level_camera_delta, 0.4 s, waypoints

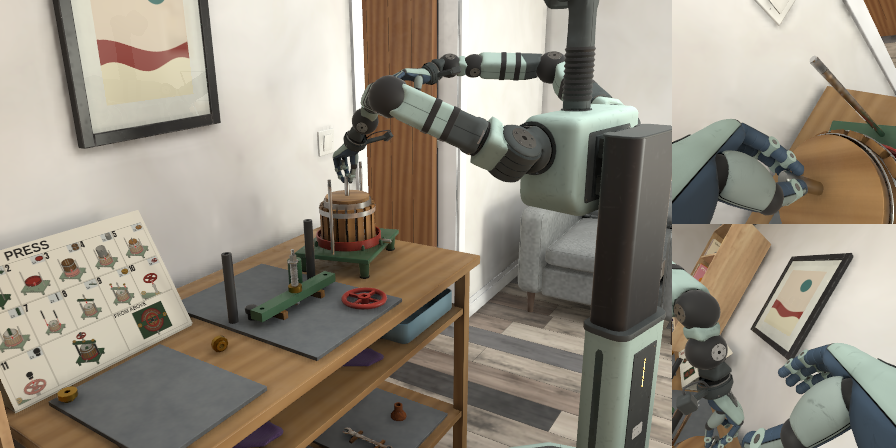R 177 179 1768, -46 74 -49, -82 -57 -9, 60, tips 12 3 105, 17 75 105, 4 75 106, -10 76 102. L 15 397 1697, 0 100 2, 62 2 -78, 4, tips 12 -29 104, 19 -43 105, 4 -49 105, -8 -36 46. Base. Camera 643, -1 30 95, 100 5 0

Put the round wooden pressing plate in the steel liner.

R500500500i500500500m500500500r500500500 L500554499502500501496t498491497i500501499m500508496r500500500 B500500500
